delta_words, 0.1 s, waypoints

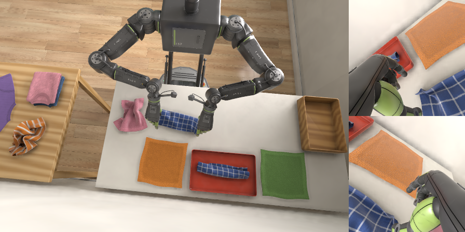R -88 1039 288, 8 99 -10, -18 -9 -98, 44, tips 15 6 125, 15 88 126, 6 43 74, -10 40 66, -21 39 60. L 136 1038 247, -10 99 -7, 18 9 98, 45, tips 15 -6 125, 15 -88 125, 6 -44 74, -10 -40 66, -21 -39 59. Base. Camera 1125, 0 96 29, 100 0 0

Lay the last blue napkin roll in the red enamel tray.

R left 2 down 7 away 32 tipaway 4 cw 1 tipright 1 close 1t500500500i500501500m500500500r500501500l500500500 L left 1 down 6 away 25 tipaway 3 cw 1 tipright 1 open 1t500500500i500500500m500500499r500500500l500500499 B500500500
